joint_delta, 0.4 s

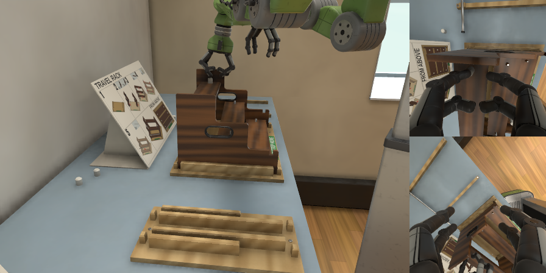R joints 30 3 90 23 113 156 -85, 485 -431 296, 0 0 -100, -98 21 0, 82, tips 18 -49 146, 18 49 147, -18 49 147, -18 -49 147. L joints -44 54 26 16 135 113 -143, 558 -215 224, 14 6 -99, -85 -50 -15, 25, tips 18 21 137, 18 -20 145, -18 -11 109, -18 11 108. Torso joints 744. Base. Camera -117 735 458, 56 -74 -38, -79 -61 0

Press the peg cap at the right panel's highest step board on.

R500500502498499501499501t500499500i500500500m500500500r500499500 L501505504491498513490497t500500500i500503501m500499500r500500500 B500500500
